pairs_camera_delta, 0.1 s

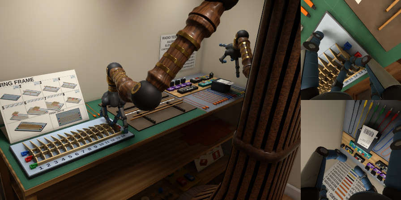R 583 -290 1918, -5 44 90, -95 26 -18, 37, tips 0 -29 163, 146 0 157, 0 28 163, -146 0 158. L -198 117 1363, -8 93 37, 75 -19 64, 0, tips 0 8 178, 116 0 177, 0 -8 178, -116 0 177. Base. Camera 1483, 5 -91 -40

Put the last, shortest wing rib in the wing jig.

R: position x=+0 y=+0 z=+0 grip=+1 index index_x=+0 index_y=+0 index_z=+0 middle middle_x=+0 middle_y=+0 middle_z=+0 ring ring_x=+0 ring_y=+0 ring_z=+0 | L: position x=+0 y=+1 z=+1 thumb thumb_x=+0 thumb_y=-29 thumb_z=-23 index index_x=+0 index_y=+0 index_z=+0 middle middle_x=+0 middle_y=+41 middle_z=-37 ring ring_x=+0 ring_y=+0 ring_z=+0 | base forward=+0 left=+0 turn_left=+0.0
